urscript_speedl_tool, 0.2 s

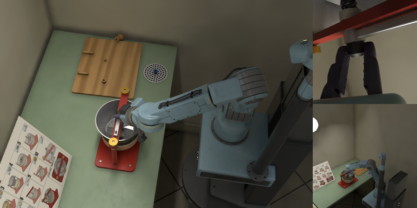R -80 1267 776, -59 68 44, -59 1 -81, 20. Base. Camera 1473, 4 84 55, 100 -4 0

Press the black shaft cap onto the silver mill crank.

speedl(in_tool([-0.005, 0.001, -0.010, 0.00, 0.00, 0.00]), a=5)
rq_move(255)
set_base([0.000, 0.000, 0.00])
